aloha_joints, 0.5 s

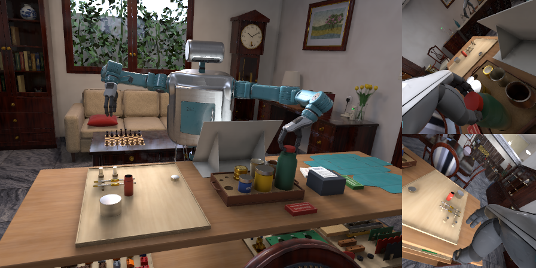R joints 128 81 -105 118 84 -68 29, 469 -360 1093, 0 0 -100, 98 17 0, 67, tips 16 6 124, 24 87 125, 7 88 126. L joints 102 56 -92 43 127 -86 -80, 553 463 1033, 1 0 -100, -40 92 -1, 39, tips 15 -16 124, 24 -70 125, 7 -71 125. Torso joints 299. Base. Camera 1709 270 1391, -95 -15 -28, -17 98 6
[1.778, 0.982, -1.599, 0.758, 2.215, -1.493, -1.397, 0.41, 0.015, -0.016, 0.124, 0.024, -0.070, 0.125, 0.007, -0.071, 0.125, 2.233, 1.417, -1.831, 2.054, 1.470, -1.193, 0.498, 0.69, 0.016, 0.006, 0.124, 0.024, 0.087, 0.125, 0.007, 0.088, 0.126, 0.299, 0.000, 0.000, 0.000]

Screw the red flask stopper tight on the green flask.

[1.767, 0.907, -1.592, 0.618, 2.215, -1.595, -1.523, 0.26, 0.017, -0.043, 0.118, 0.022, -0.055, 0.121, 0.006, -0.057, 0.120, 2.233, 1.416, -1.831, 2.053, 1.471, -1.193, 0.499, 0.70, 0.016, 0.005, 0.124, 0.024, 0.087, 0.125, 0.007, 0.088, 0.126, 0.299, 0.000, 0.000, 0.000]
